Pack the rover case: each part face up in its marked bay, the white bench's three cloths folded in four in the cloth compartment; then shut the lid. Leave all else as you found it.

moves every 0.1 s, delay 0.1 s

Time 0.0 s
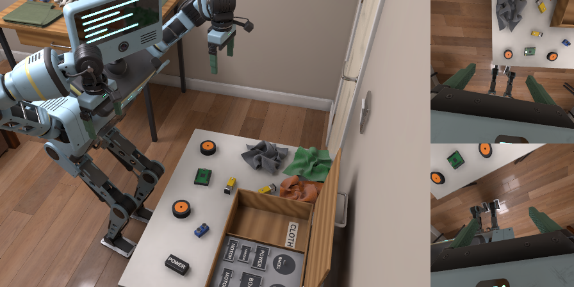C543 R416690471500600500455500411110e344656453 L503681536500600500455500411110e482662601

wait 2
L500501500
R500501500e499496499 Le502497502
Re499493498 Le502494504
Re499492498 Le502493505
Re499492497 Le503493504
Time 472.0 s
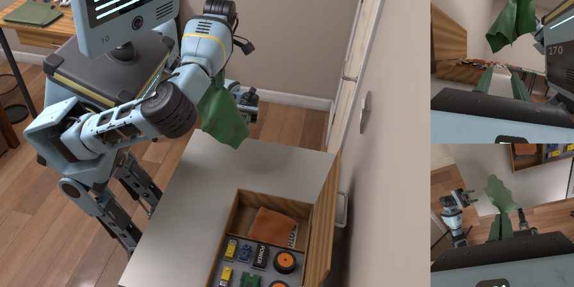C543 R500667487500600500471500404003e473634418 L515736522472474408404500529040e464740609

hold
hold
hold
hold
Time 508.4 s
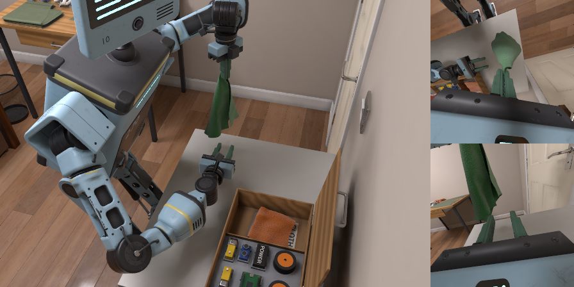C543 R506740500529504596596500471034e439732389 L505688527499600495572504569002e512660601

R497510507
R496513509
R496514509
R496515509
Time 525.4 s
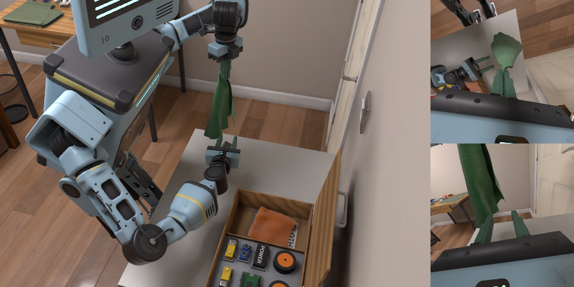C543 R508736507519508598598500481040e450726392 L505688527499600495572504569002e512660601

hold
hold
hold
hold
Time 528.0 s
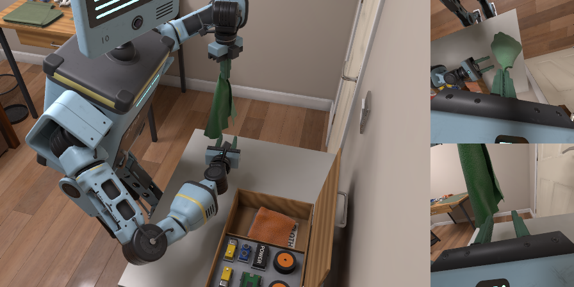C543 R508736507519508598598500481040e450726392 L505688527499600495572504569002e512660601

hold
hold
hold
hold
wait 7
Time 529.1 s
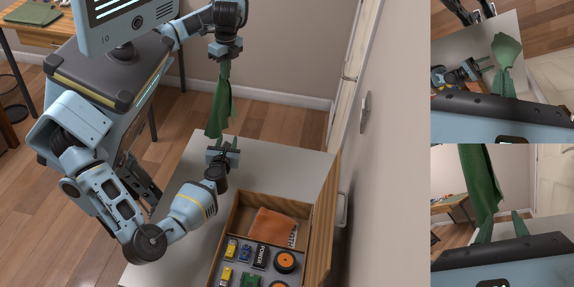C543 R508736507519508598598500481040e450726392 L505688527499600495572504569002e512660601

hold
hold
hold
hold
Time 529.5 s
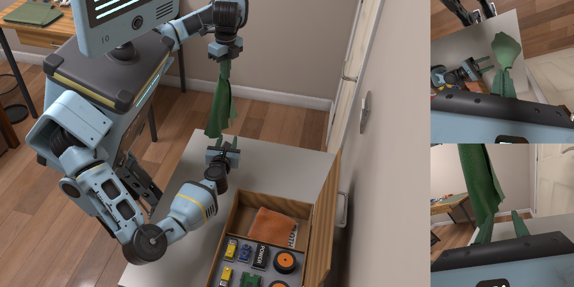C543 R508736507519508598598500481040e450726392 L505688527499600495572504569002e512660601

hold
hold
hold
hold
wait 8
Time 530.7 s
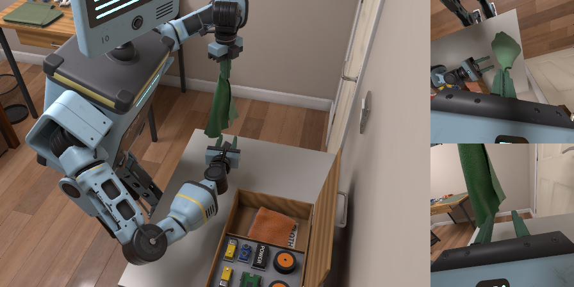C543 R508736507519508598598500481040e450726392 L505688527499600495572504569002e512660601

hold
hold
hold
hold
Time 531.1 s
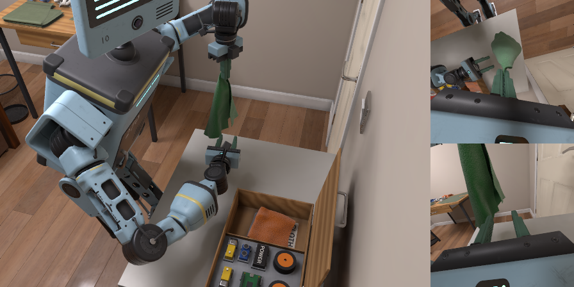C543 R508736507519508598598500481040e450726392 L505688527499600495572504569002e512660601

hold
hold
hold
hold
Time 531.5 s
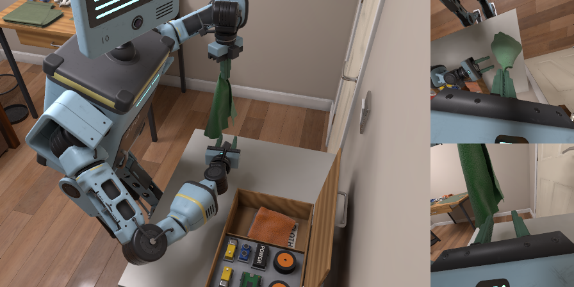C543 R508736507519508598598500481040e450726392 L505688527499600495572504569002e512660601

hold
hold
hold
hold
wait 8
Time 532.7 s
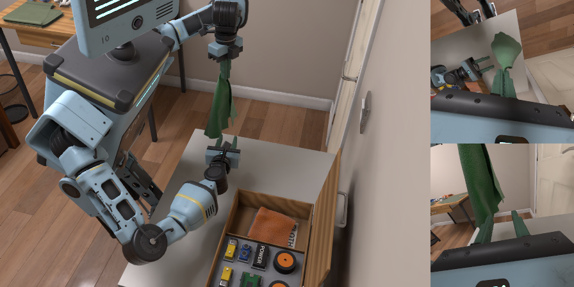C543 R508736507519508598598500481040e450726392 L505688527499600495572504569002e512660601

hold
hold
hold
hold
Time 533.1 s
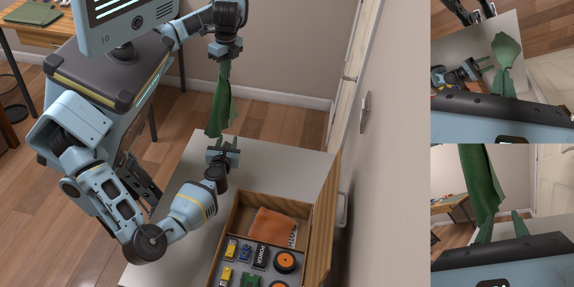C543 R508736507519508598598500481040e450726392 L505688527499600495572504569002e512660601

hold
hold
hold
hold
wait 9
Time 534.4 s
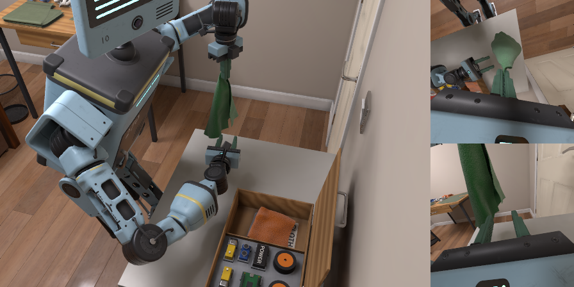C543 R508736507519508598598500481040e450726392 L505688527499600495572504569002e512660601

hold
hold
hold
hold
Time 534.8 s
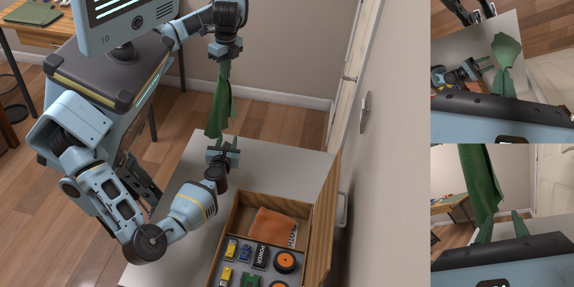C543 R508736507519508598598500481040e450726392 L505688527499600495572504569002e512660601

hold
hold
hold
hold
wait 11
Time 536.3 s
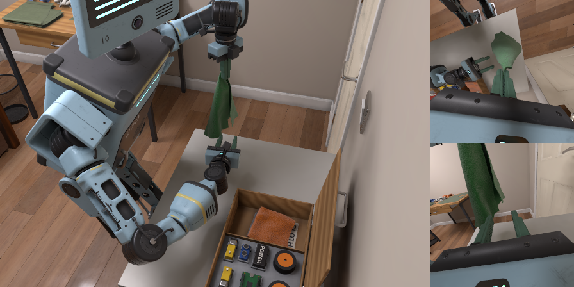C543 R508736507519508598598500481040e450726392 L505688527499600495572504569002e512660601

hold
hold
hold
hold
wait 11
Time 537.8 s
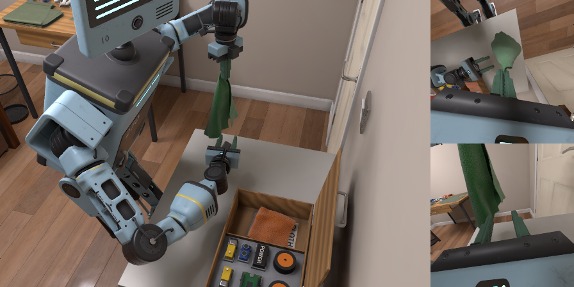C543 R508736507519508598598500481040e450726392 L505688527499600495572504569002e512660601

hold
hold
hold
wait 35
R500500500500500500494
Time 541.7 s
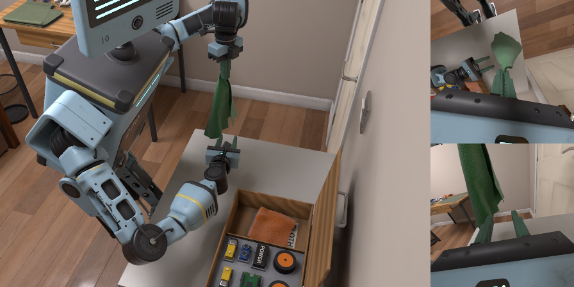C543 R508736507519508598598500481040e450726392 L505688527499600495572504569002e512660601

R500499501499500501500
R501497503498500501500
R502495506497499500500
R502495509496499501500
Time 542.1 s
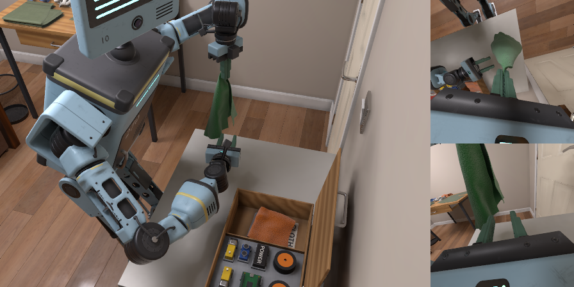C543 R508735509519510598598500481034e453723392 L505688527499600495572504569002e512660601

R503494510495499501500
R503493510494499501500
R503492511495499501500
R503493511495499501496
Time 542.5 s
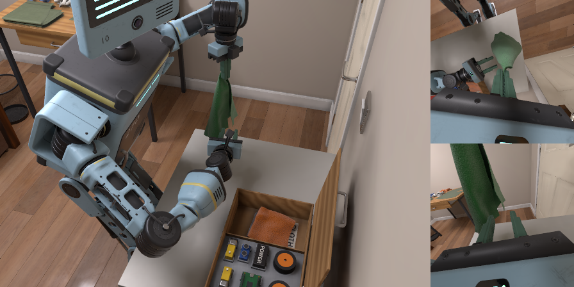C543 R509732513517518597598500483034e462712393 L505688527499600495572504569002e512660601

R503496510496500501500
R503498509497500500500
R502500509
R501501509
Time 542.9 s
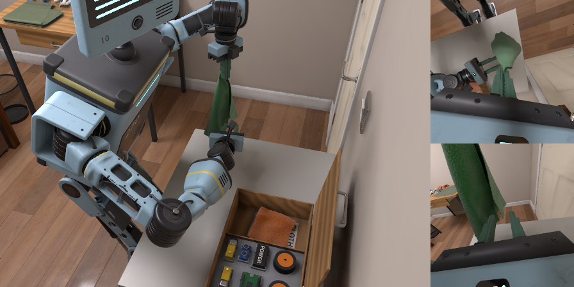C543 R511731518517523596599500483030e468705396 L505688527499600495572504569002e512660601

R501502508
R502502509
R502502508
R501502507
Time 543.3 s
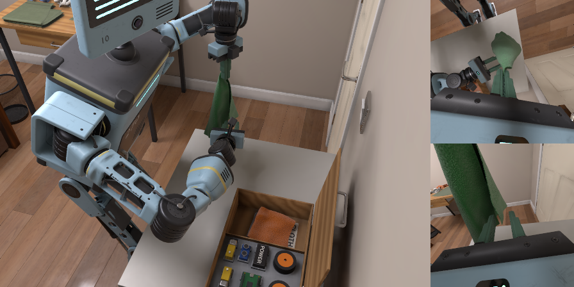C543 R511732521517523596599500483030e470706399 L505688527499600495572504569002e512660601

R501501506
hold
R500500501
hold
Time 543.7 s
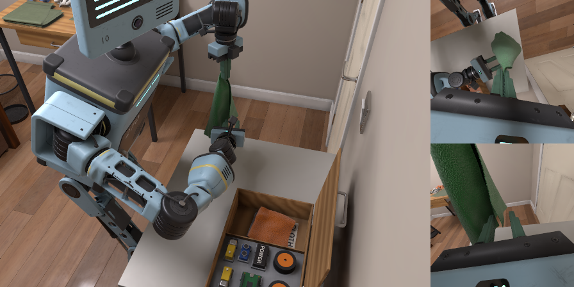C543 R511732523517523596599500483030e471706401 L505688527499600495572504569002e512660601

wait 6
R500501500500500500470
hold
hold
hold
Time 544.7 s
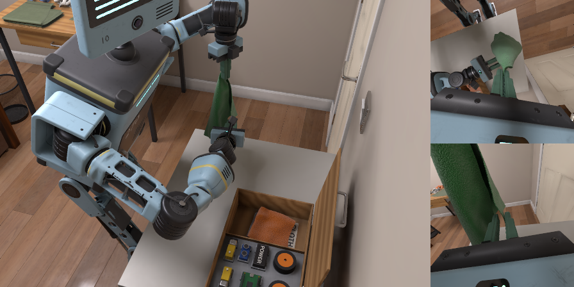C543 R511732523517523596599500483002e471706401 L505688527499600495572504569002e512660601

hold
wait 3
R500499500500500500524
hold
hold
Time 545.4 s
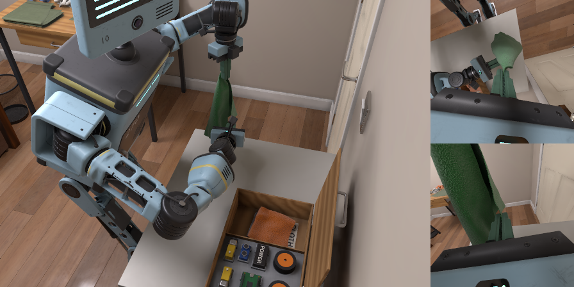C543 R512732523517523596599500483016e471706401 L505688527499600495572504569002e512660601

hold
hold
hold
hold
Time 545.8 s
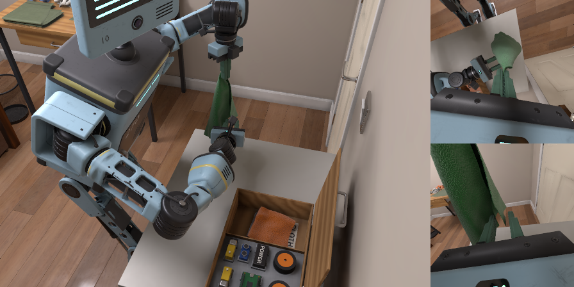C543 R511732523517523596599500483026e471706401 L505688527499600495572504569002e512660601

R500500499
R499500497
R499499494
R499498492500500500504
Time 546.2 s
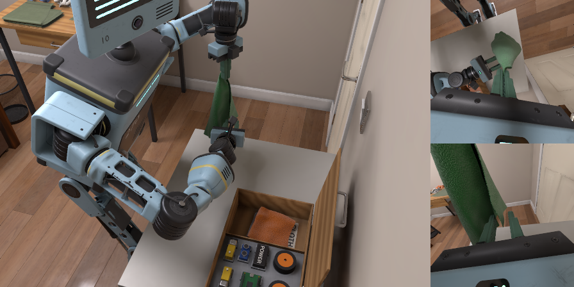C543 R511732522517523596599500483026e470706400 L505688527499600495572504569002e512660601

R499497490
R498497489
R498497488
R497497488500501500504 L501500500500499500500
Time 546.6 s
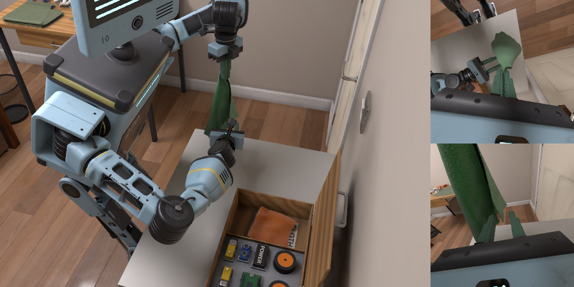C543 R511731518517523596599500483030e468706397 L505688527499600495572504569002e512660601

R497497489500503500500 L502500500500498500500
R497497491500504500500 L503500500500497500500
R497498493500506500500 L504500500500497500500
R497498495500507500500 L505500500500496500500
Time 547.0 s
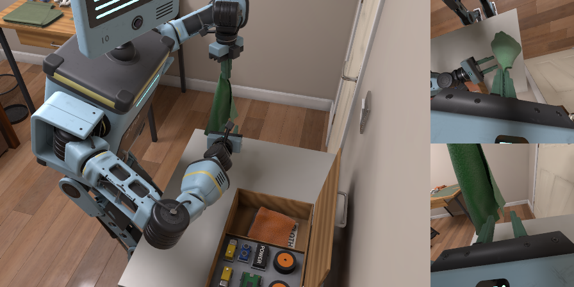C543 R509729513522523595597500478034e467700391 L506688527499600495570504571002e512660602

R496498496500507500500 L505500500500495501500
R496498496500508500500 L505500500500495501500
R497498497500508500500 L506500500500496500500
R497499497500508500500 L506500500500495500500
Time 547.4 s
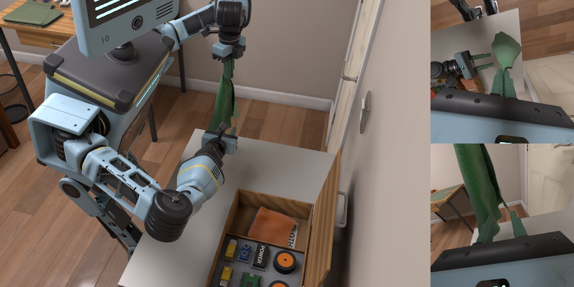C543 R508728511533523592594500466034e470687391 L509688526498600495565505576002e512660602

R496499497500508500500 L505500500500495500500
R497499496500509500500 L505500500500495500500
R497498496500509500500 L506500500500495500500
R497498496500508500500 L506500500500495500500
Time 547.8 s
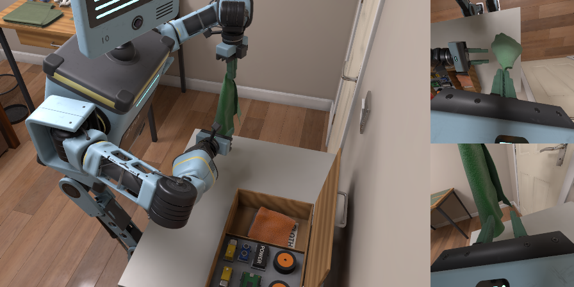C543 R506728510545522587589500454034e473680394 L511688526499600495559505581002e512660602

R496499497500508500500 L506500500500495500500
R496499497500508500500 L505500500500495500500
R496499496500508500500 L505500500500495500500
R496499496500509500500 L506500500500494500500
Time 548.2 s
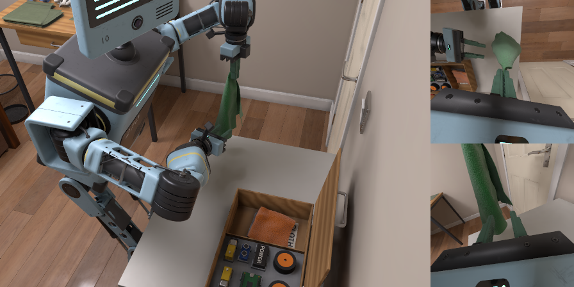C543 R505727508555522580583500444034e474679396 L514688527499600495552505585002e512660601

R496498496500509500500 L506500500500494501500
R496498496500508500500 L505500500500495501500
R497499496500508500500 L505500500501495500500
R496499496500508500500 L506500500501495500500
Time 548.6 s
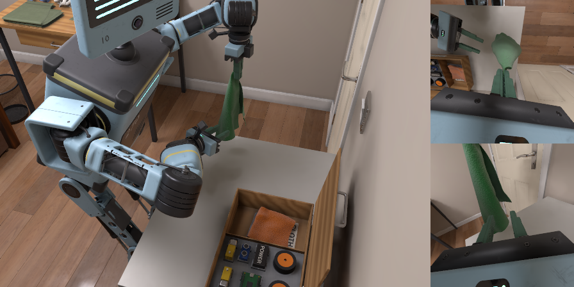C543 R503727506565522573575500433034e476679398 L516688527498600495545505589002e512660601

R496499496500508500500 L505500500500495500500
R497499497500507500500 L504500500500496500500
R498499497500506500500 L504500500500497500500
R498499498500505500500 L503500499500497500500
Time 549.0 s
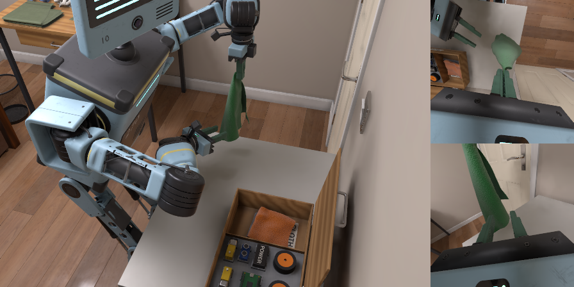C543 R501726504573522565567500425034e477682401 L518688527499600496539505592002e512660601

R498500499 L502500499
R499499499500501500500
R500499499500501500500
R500500500
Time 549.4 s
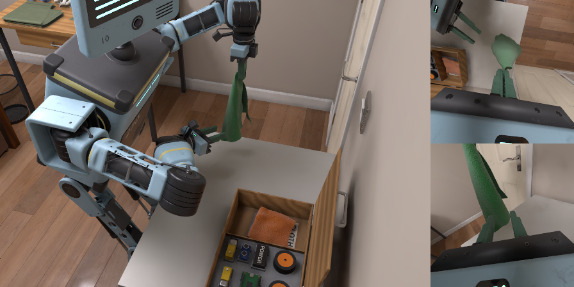C543 R501726504575523562564500423034e477683401 L519688526499600496537505593002e512660601

hold
hold
hold
hold
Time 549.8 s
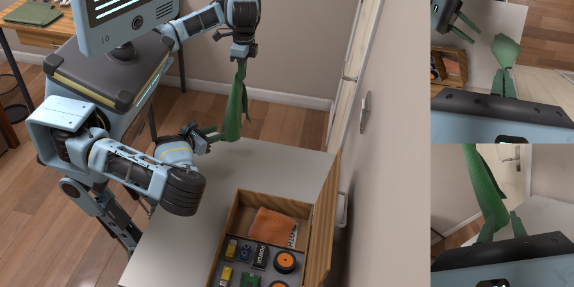C543 R501726504575523562563500423034e477683402 L519688526499600496537505593002e512660601

hold
hold
L501500500500499500500
hold
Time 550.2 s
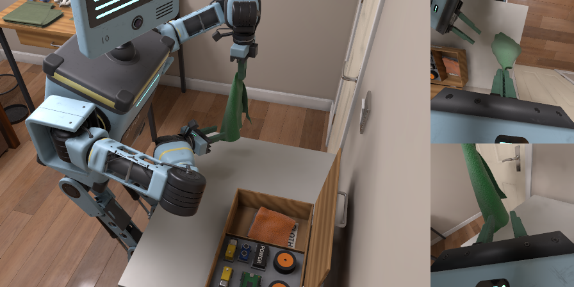C543 R501726504575523562563500423034e477683402 L519688526499600496537505593002e512660601

L500500500500499500500
L499500500500497500500
L500500500500495500500e498495502
L500500500500493501500e498495502
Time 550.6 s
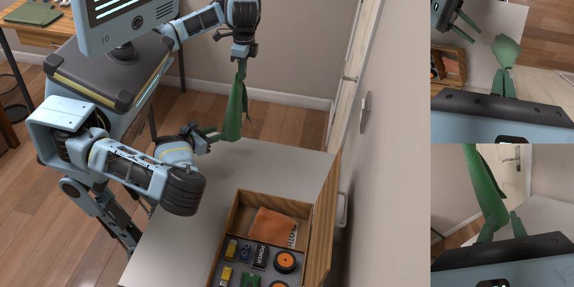C543 R501726504575523562563500423034e477683402 L519689526499600496534505594002e512660601

L500499501500491501500
L500499501500489501500
L500500500500486501500
L500501500500484501500
